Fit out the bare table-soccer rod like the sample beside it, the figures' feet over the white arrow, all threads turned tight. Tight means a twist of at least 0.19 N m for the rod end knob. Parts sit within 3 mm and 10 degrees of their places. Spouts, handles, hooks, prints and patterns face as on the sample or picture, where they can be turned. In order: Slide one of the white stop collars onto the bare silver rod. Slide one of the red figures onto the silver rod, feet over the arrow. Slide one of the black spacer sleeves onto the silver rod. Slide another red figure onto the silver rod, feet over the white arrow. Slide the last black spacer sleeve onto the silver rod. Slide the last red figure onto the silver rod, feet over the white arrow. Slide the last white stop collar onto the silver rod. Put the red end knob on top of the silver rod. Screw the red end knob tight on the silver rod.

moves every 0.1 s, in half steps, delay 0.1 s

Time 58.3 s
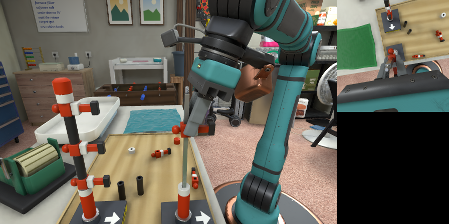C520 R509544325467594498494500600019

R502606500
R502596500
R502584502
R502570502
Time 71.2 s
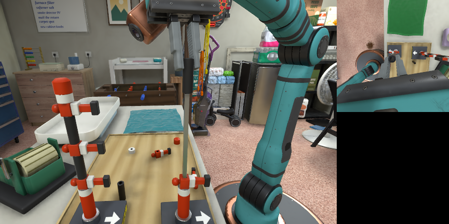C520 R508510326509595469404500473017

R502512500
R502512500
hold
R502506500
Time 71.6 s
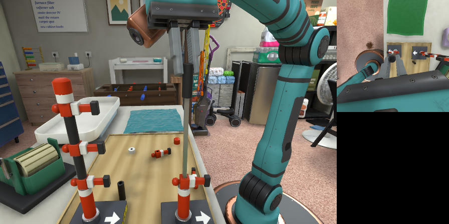C520 R508512326508595469404499473017

hold
hold
hold
hold
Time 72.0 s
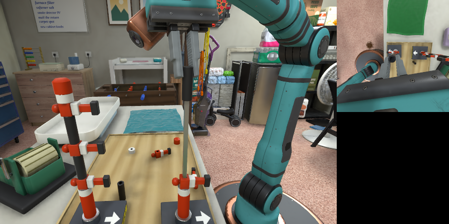C520 R508513326508595469404500473017

R504504503
R504512503
R504526503
R502542502
R502562500
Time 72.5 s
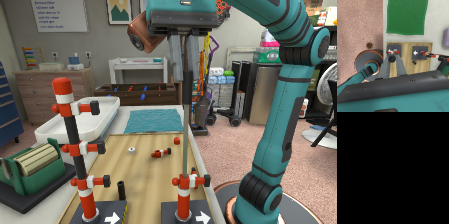C520 R508516326508595469404499473017

R502582500
R502596502
R504606503
R504610503
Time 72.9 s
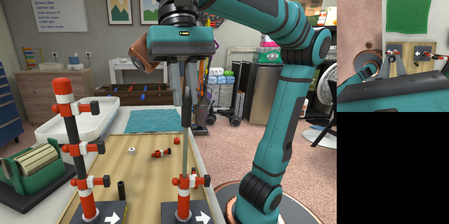C520 R508532326509595469404500473017

R502608500
R502600500
R502590500
R502576502
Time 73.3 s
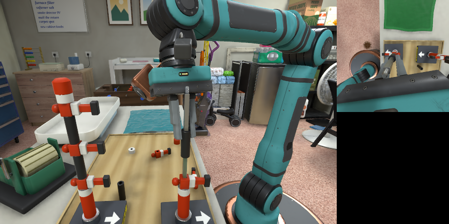C520 R508545326509595469404500473017

R504560503
R502544502
R502528500
R502516500
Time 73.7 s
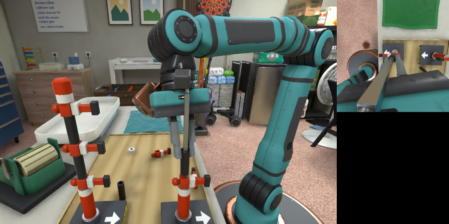C520 R508554326508595469404500473017

R502506500500500500527
hold
hold
hold
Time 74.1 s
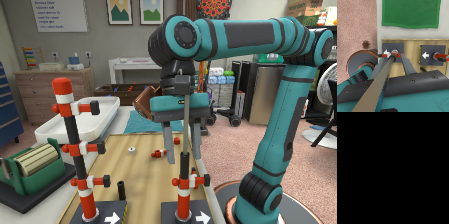C520 R508555326509595469404500473044

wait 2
R492494509
R485490518
R476486532
R474486546
R471494562500508500500
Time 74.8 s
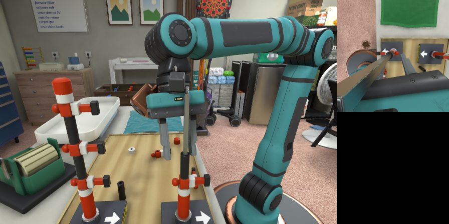C520 R505553330509595469404500473044

R468512576500518500492
R480542588500528500500
R499574595500536500497
R530600597500538500500
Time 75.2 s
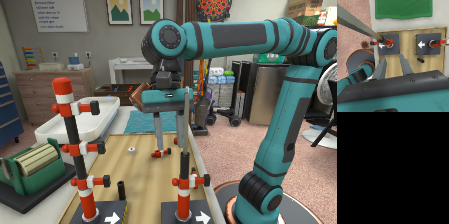C520 R502560343505594467401500487034

R555616593502536500500
R575620582502528500500
R585616570502520500500
R582604555502512500500
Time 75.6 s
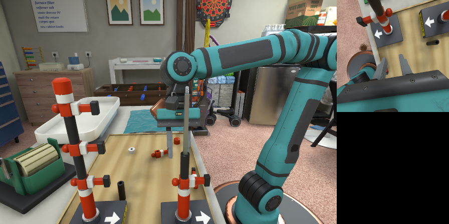C520 R512578355500594467400500502034

R574590543
R554568530
R535550520
hold
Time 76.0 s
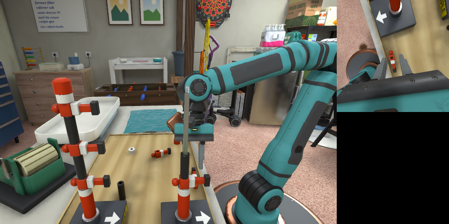C520 R520588360499594467400500503034

R509514506
hold
hold
hold
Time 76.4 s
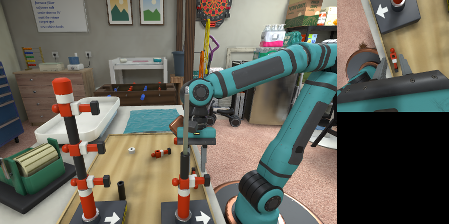C520 R521590360499595468400500503034

hold
R500504500
R500510500
R500522500500502502500
R502532500
R502538500
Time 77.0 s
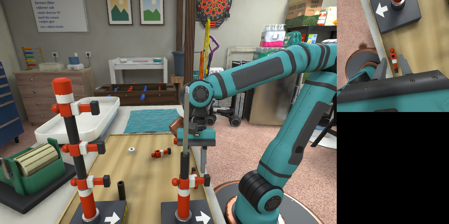C520 R521592360499595468400500504034

R502538500500500500500
R502532500
R502522500
R502512500
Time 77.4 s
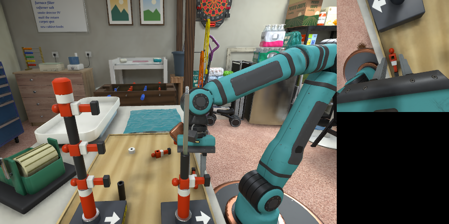C520 R521597360499595467400500504034

hold
hold
hold
R500498500500500500492
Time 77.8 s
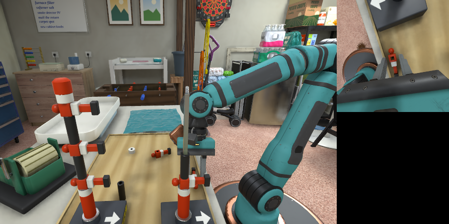C520 R521599360499595468400500504034

hold
R500498500500500500492
hold
R502500500500500500492
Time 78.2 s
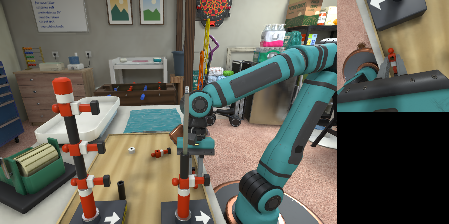C520 R521599360499595468400500504019

hold
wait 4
R499486504500496500500
R497472508500490500500
R487444514500472500500
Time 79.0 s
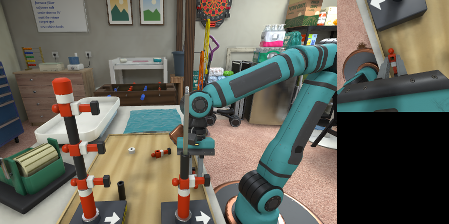C520 R520597361500595468400500501019

R478424522500454500500
R467404529500432500500
R459396535500418500500
R457392535500406500500
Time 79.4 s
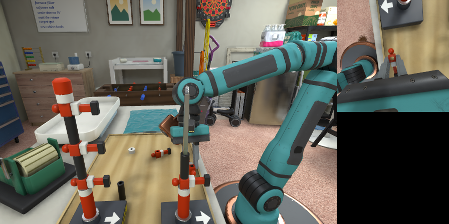C520 R515583365510595469405500468019

R457396535500400500500
R460398531500398500500
R462402530500396500500
R465404526500396498500
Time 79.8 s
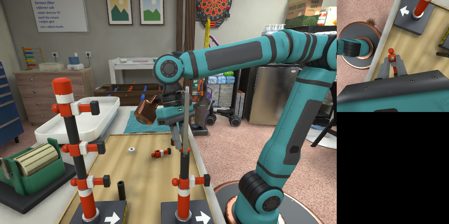C520 R509568370524595479434500425019

R465408524500396498500
R466410520500396498500
R467412516500396498500
R469414513500394500500
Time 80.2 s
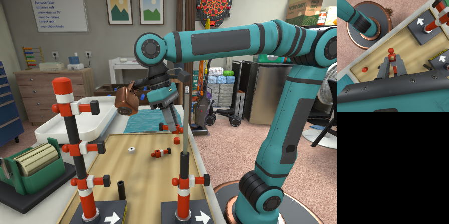C520 R504555373532595495483500401019

R472416509500394500500
R474418508500394500500
R477418504500394498500
R479420502500394498500
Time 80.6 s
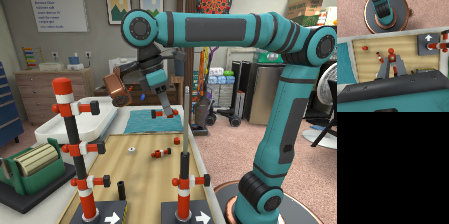C520 R500544374530595510531500405019

R480422498500394498500
R481424495500394500500
R483426491500394500500
R486428489500394500500
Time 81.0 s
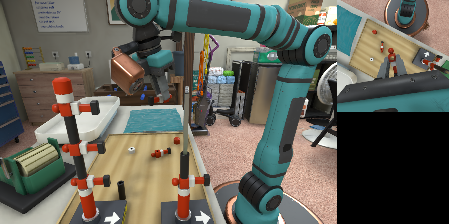C520 R496533373521595525576500436019

R488430486500394500500
R491432482500394500500
R492434478502394500500
R494436475502394500500
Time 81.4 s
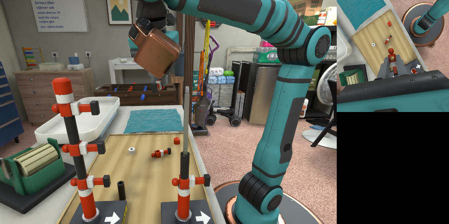C520 R494521370502595532600500492019

R497438469502394500500
R500440464500394500500
R505442460500394500500
R508446453500394500500
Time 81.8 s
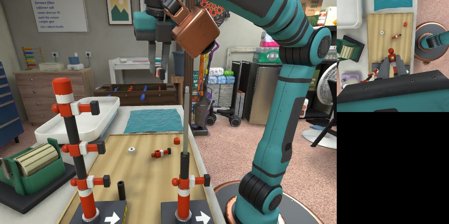C520 R494513365485595529589500546019

R513450448500394500500
R519454438500394500500
R525460429500394500500
R533466416500396502500
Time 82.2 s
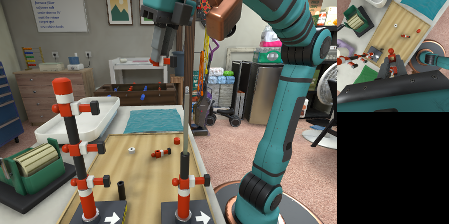C520 R497506355472595517551500586019

R539476403500398502500
R552492387498406500500
R560508377498418500500
R560526381498440500500
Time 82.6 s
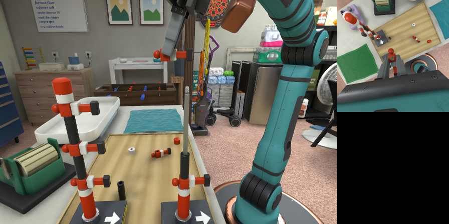C520 R502505341467594504510500599019

R553536394498462500500
R539538420
R526534446
R513522470
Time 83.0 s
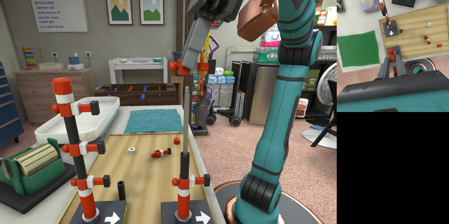C520 R509510327467594498494500600019

hold
R503502496500500500500
R502500500
hold
hold
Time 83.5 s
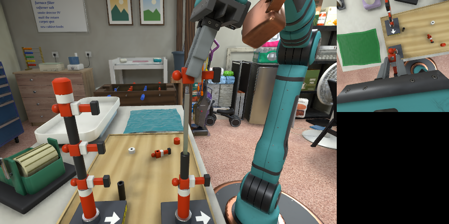C520 R509512325467595498493500600019

R502500500
R502504500
R502506500
R502510500
R502510502
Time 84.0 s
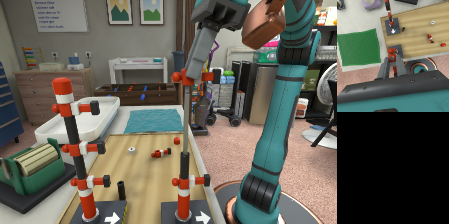C520 R509513325467595498494500600019

R502512502
R502512502
R502512502
R502512500
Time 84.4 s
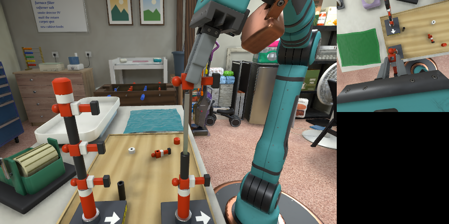C520 R509515325467595498494500600019

R502512500
R502512500
R502512500
R504512503
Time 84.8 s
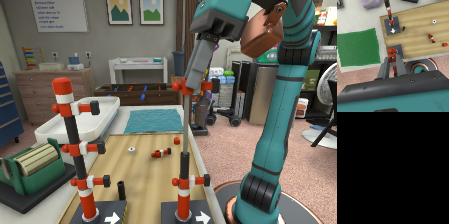C520 R509517325467595498494500600019

R504512503
R502510500
R502506500
hold
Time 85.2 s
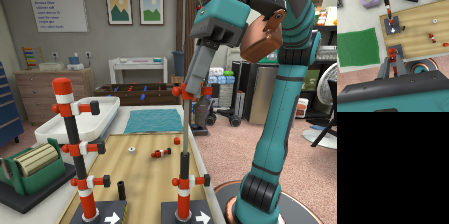C520 R509519325467594498494500600019

hold
hold
R502504502
R502514502
R502530502
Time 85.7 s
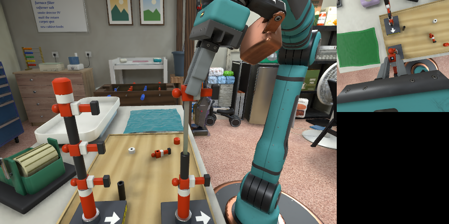C520 R509520325467595498494500600019

R504548503
R504570503
R504586503
R502594500
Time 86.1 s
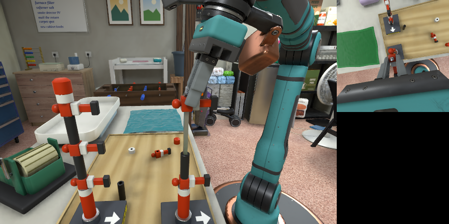C520 R509527325467595498494500600019

R502594500
R502582500
R502568502
R502548502
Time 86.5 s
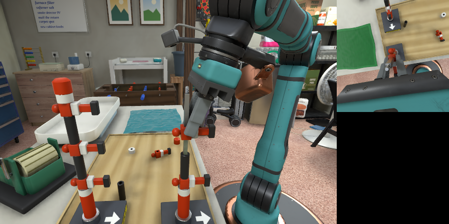C520 R509541325467594498494500600019

R504532503
R502518500
R504508501500500500527
R502502500
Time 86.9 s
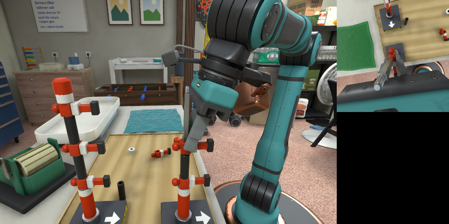C520 R509547325467594498494500600031

hold
hold
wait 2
R510494510
R520490516
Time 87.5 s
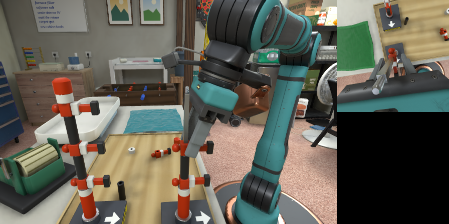C520 R509547325467595498494500600046

R535486520
R546478518
R546462514500498500500
R540442513500498500492
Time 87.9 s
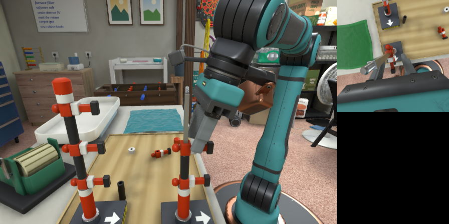C520 R514545328467595498494500600046

R528426523500496500500
R514422537500494500492
R496440556500492500495
R475470573500492500500
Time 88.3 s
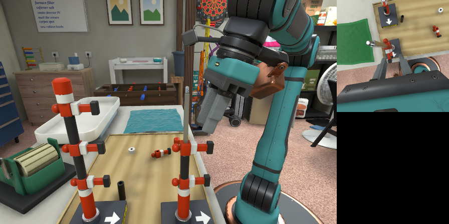C520 R518534332467595497491500600033

R452514585500492500500
R431552591500492500500
R414584584500492500500
R402606574502492500500
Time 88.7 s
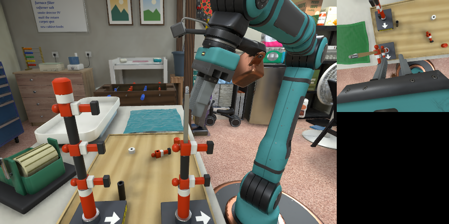C520 R509538345468595495486501599033

R395618556502494502500
R389626541502494502500
R386628524
R383628510500496500500
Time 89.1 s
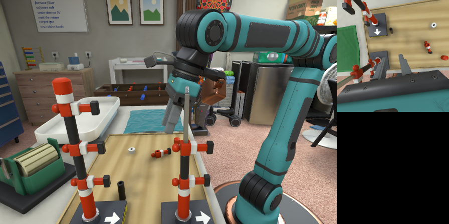C520 R493556352468595494483500598033

R383622494
R388616480500498500500
R401600472502498502500
R418584469
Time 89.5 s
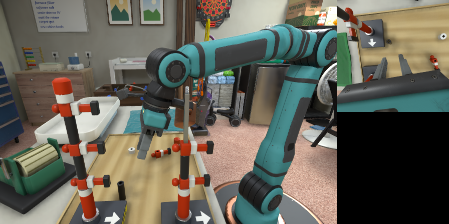C520 R475574350469595494481500598033

R442562473500498502500
R463542479
R480524486
hold
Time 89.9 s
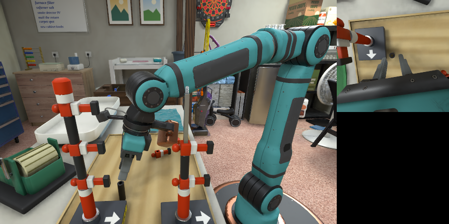C520 R468583347468595493480500598033

hold
hold
hold
R502504502
R500510502
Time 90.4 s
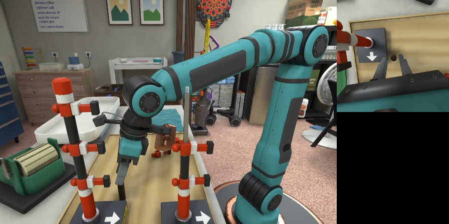C520 R467583346468594493480500598033

R500522502
R500532500
R500538500
R502540500
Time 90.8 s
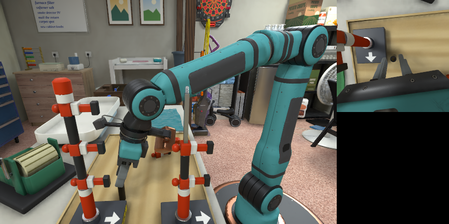C520 R467587346468594493480500598033

R502532500
R502522500
R502512500
hold
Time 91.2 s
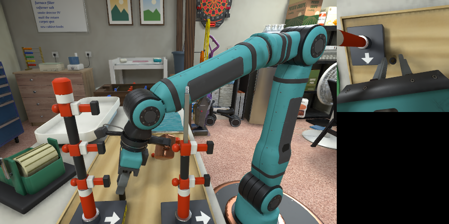C520 R467592346468594493480500598033

hold
hold
R502498500500500500492
hold
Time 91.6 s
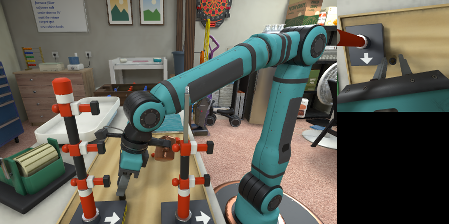C520 R467592346468594493480500598033

R502498500500500500492
R502498502500500500492
R502498502500500500492
R502498502500500500492
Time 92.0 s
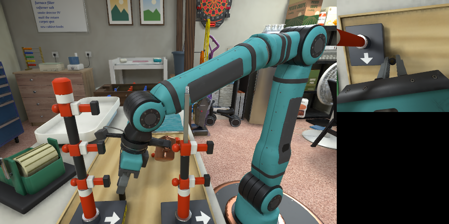C520 R467592346468595493480500598018

hold
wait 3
R506484503
R511468506500502500500
R526436513500506500500
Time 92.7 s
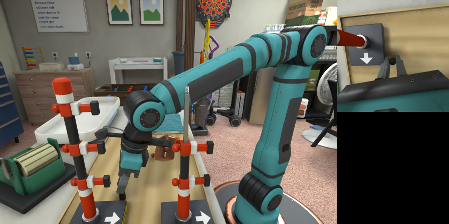C520 R467591347468595493480500598017

R542408518500510500500
R557376520500514500500
R570352520500516500500
R574338515500518500500
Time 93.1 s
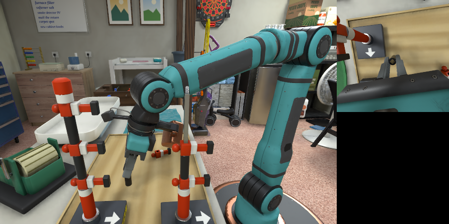C520 R476573349468595496488500599017

R576330509500520500500
R574328497500524500500
R571328486500526500500
R568328473500528500500
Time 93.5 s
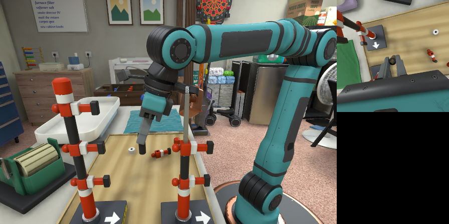C520 R487547349467595500500500600017

R566330461500532500500
R562334448500536500500
R562338436500542500500
R560348425500548500500
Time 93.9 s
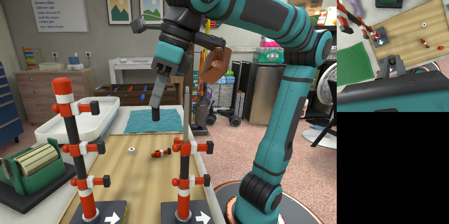C520 R495525343468595505516500599017

R562364415500552500500
R560392415500554500500
R557424421500550500500
R547458439500540500500
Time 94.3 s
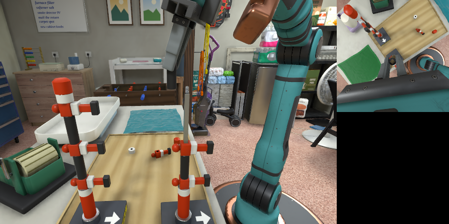C520 R504506329471594515544500590017

R538486458500526500500
R524500478
hold
hold
